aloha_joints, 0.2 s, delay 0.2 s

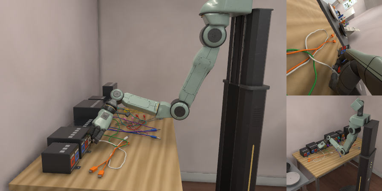R joints 16 16 90 39 -81 -93, 661 -33 35, 41 -9 -91, 32 95 4, 0, tips 22 42 128, 25 68 130, 8 54 76, -13 52 68. Torso joints 656. Base. Camera 646 1164 525, -18 -96 -20, -98 18 1
[0.281, 0.272, 1.576, 0.676, -1.418, -1.620, 0.00, 0.022, 0.042, 0.128, 0.025, 0.068, 0.130, 0.008, 0.054, 0.076, -0.013, 0.052, 0.068, 0.656, 0.000, 0.000, 0.000]

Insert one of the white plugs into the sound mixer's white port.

[0.277, 0.182, 1.652, 0.696, -1.256, -1.746, 0.00, 0.024, 0.051, 0.124, 0.026, 0.058, 0.126, 0.008, 0.054, 0.076, -0.013, 0.052, 0.067, 0.656, 0.000, 0.000, 0.000]
